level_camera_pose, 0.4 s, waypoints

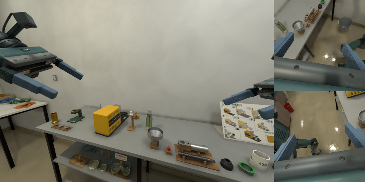R 287 92 230, -85 50 18, 28 12 95, 110. L -197 33 258, 79 59 19, 3 27 -96, 110. Base. Head -3 13. Camera 538, 0 22 98, 100 0 0
R572523308415550518528512595110 L451508315579559519503527404110 B500500500 E500500

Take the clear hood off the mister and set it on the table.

B520509483
